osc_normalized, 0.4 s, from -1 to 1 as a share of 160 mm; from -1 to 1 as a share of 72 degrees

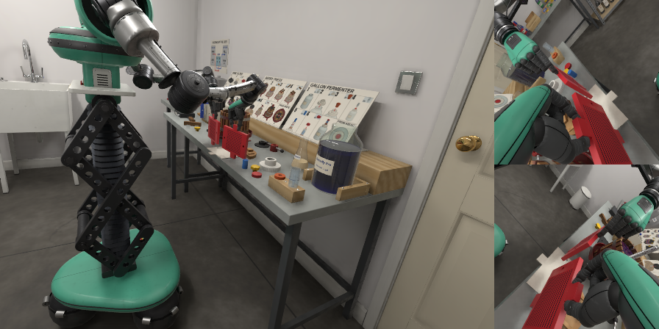R 470 -122 937, 13 7 -99, -20 98 4, 12, tips 14 28 124, 15 66 125, 6 45 63, -10 43 56, -22 41 51. L 460 91 943, 12 -5 -99, 9 100 -4, 13, tips 15 -26 124, 15 -64 125, 7 -45 63, -10 -43 56, -22 -42 51. Base. Camera -62 -1105 1184, 49 80 -35, 86 -49 10

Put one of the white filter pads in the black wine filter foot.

[-0.020, -0.006, 0.194, 0.000, 0.000, 0.000, 1.00, 0.000, 0.000, 0.000, 0.000, 0.000, 0.000, 0.000, 0.000, 0.000, 0.000, 0.000, 0.000, 0.000, 0.000, 0.000, -0.020, 0.006, 0.172, 0.000, 0.000, 0.000, 1.00, 0.000, 0.000, 0.000, 0.000, 0.000, 0.000, 0.000, 0.000, 0.000, 0.000, 0.000, 0.000, 0.000, 0.000, 0.000, 0.000, 0.000, 0.000]
